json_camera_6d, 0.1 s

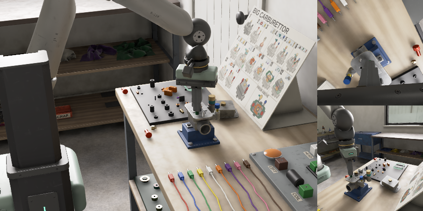R 111 3 1524, 4 90 44, -97 -8 24, 0. Camera 1649, -3 -90 -44
{"arm": {"position": [0.111, 0.003, 1.524], "rotation": [-0.251, 0.437, -0.864, -0.967, -0.079, 0.241], "gripper": 0.000}}

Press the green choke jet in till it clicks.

{"arm": {"position": [0.111, 0.009, 1.527], "rotation": [-0.251, 0.438, -0.863, -0.967, -0.080, 0.241], "gripper": 0.000}}
